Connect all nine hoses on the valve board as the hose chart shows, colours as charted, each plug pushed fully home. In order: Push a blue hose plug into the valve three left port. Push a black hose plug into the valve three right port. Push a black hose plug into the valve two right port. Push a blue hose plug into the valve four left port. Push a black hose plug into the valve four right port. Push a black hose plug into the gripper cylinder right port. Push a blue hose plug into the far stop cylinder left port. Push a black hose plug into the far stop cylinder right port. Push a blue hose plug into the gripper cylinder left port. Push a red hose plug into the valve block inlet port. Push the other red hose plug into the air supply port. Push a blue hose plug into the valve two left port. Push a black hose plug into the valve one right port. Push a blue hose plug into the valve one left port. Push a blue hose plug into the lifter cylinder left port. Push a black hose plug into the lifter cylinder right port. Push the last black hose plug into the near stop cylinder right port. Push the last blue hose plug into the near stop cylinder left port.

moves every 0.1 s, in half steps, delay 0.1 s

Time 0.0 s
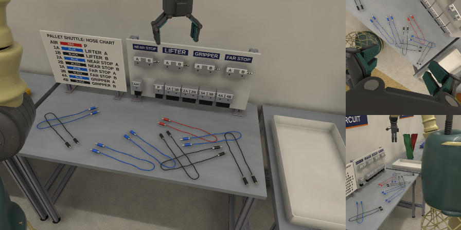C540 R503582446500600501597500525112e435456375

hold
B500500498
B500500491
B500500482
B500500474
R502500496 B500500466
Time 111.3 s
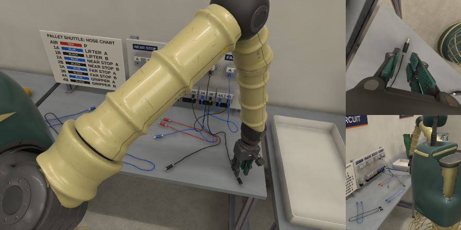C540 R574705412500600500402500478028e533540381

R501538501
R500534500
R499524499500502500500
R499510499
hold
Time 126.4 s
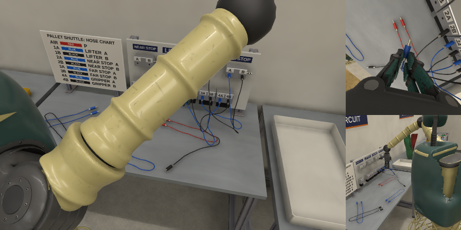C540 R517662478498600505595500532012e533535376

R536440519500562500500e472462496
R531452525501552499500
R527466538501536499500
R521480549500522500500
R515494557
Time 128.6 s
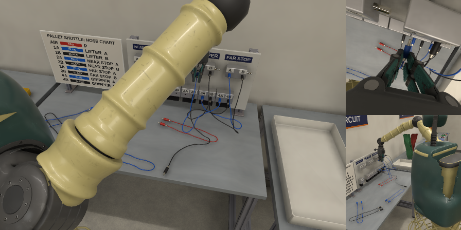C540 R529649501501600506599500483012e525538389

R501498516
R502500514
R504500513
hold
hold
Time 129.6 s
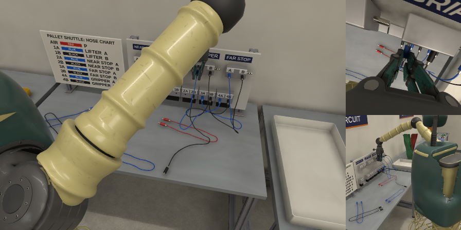C540 R530649505501600506599500483012e524540392

R505500520
R506502521
R505502517
R505502512
R504502504
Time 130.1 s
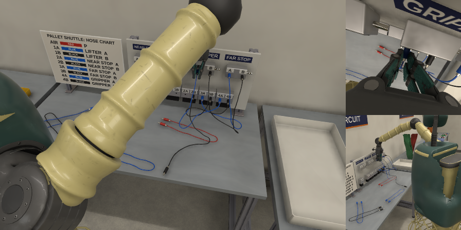C540 R530649506501600505599500483012e523542394

R503502497
R502500496
hold
hold
R502500496500500500515
hold
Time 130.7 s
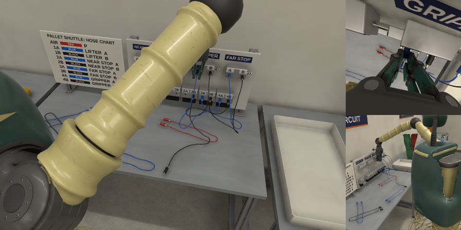C540 R530649506501600507599500483012e523540393

R501500499
R499498501
R496494496
R495484483
R494474467
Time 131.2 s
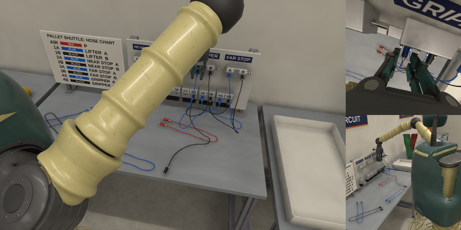C540 R530648505501600507599500483028e524538391

R492468453e509464457
R489470437e512456442
R484480420e513452434
R471502415500490500500e513460440
R451532423500474500500e513478455
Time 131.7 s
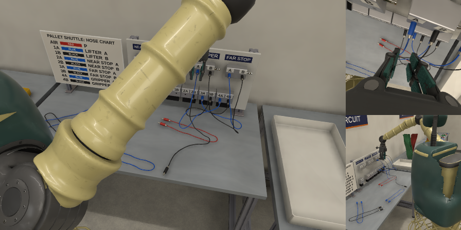C540 R527642488501600507599500484028e526527376

R430558445499458501500e513504485
R418576472497444500500e514528515
R412586496497438500500e511546542
R412590510497436500500e506556557
R415588523500434500500
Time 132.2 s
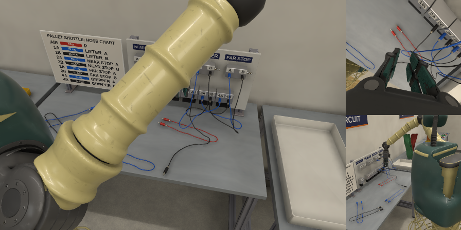C540 R506661479499600506595500531028e529534382

R419588539500436500500
R424584553500438500500
R431582566500440500500e484590580
R440580571500444500500e483598576
R453580570501446499500e481598569
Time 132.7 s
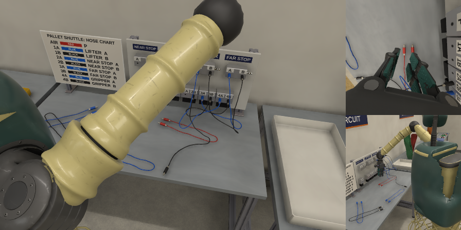C540 R486684492496600503561500579028e525557403

R488572552501454499500
R536560521503468500500
R571544495503482500500
R583530478
R572518478e541518468
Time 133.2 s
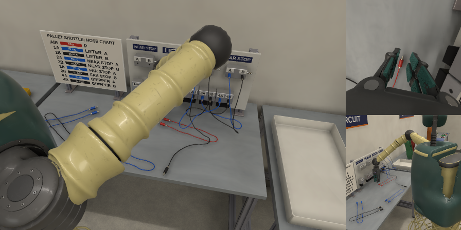C540 R491701500495600501533500594028e529573406

R552510482500500500500e531512474
R530506489e515504486
R513502496e504500496
hold
hold
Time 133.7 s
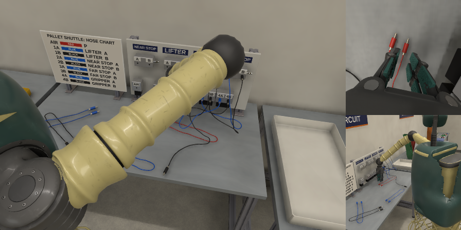C540 R501703496495600502533500595028e534575402

hold
hold
R500512500500500497500
R499524501
R497534500499500496500
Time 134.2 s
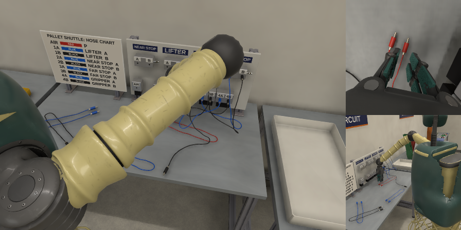C540 R501706497496600502533500595028e533576404

R500536500497500494500
R500532500497500494500
R499524501
R499512501500500497500
Re501504499
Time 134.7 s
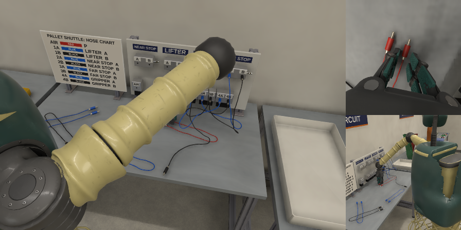C540 R501713497500600500533500594028e529579408

hold
hold
hold
hold
R499500499500500500472
hold
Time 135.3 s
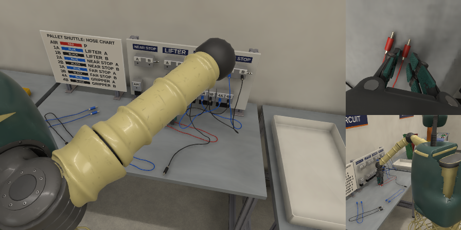C540 R501713497500600500533500595026e530579407

hold
hold
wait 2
R500490500
R500474500
R494456500503506500500
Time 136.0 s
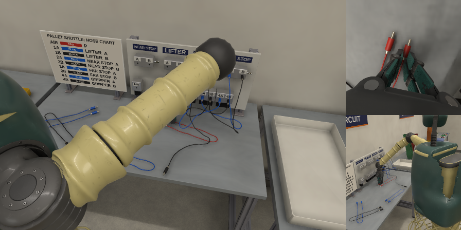C540 R501712497500600500533500595013e530578407

R487440498509518498500
R479442495513532493500
R469456493517544492500e457418504
R462470491520552490500e428412520
R462476491519554485500e395408534
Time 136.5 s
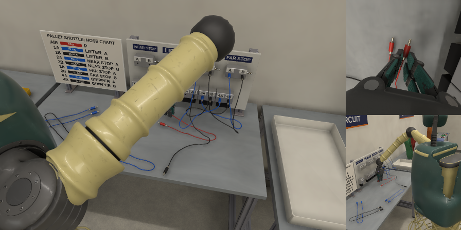C540 R496699495507599511557487581013e520557407

R462476491518554484500e369412544
R464476490516554479500e348422547
R465476489515558478500e334438547
R462478488512560475500e354464539
R462476488510562472500e411494530
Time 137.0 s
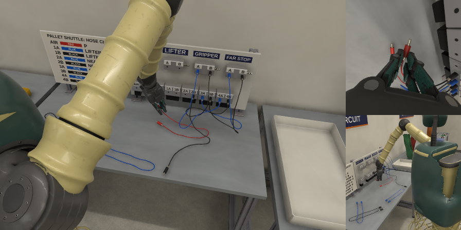C540 R487693492533593518585463538013e481538419

R464476490507562472500e464520525
R465476494504560472500e493540525
R474480513501550475500e504554529
R483486532499538482500e509560530
R494494546499522490500e520560525
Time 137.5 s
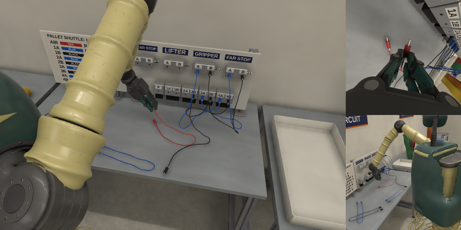C540 R478686493559581498580441491013e477548426

R505500553499508496500e518550519
R511500547e507534513
R507498537
R502500520
R501500507
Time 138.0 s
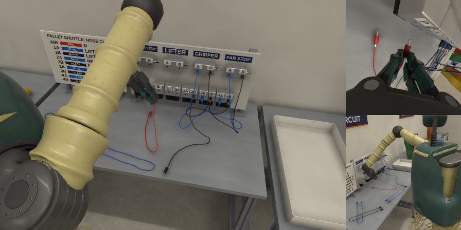C540 R479686505561579493578438486013e479557429

hold
hold
hold
hold
hold
R500500508e508512503
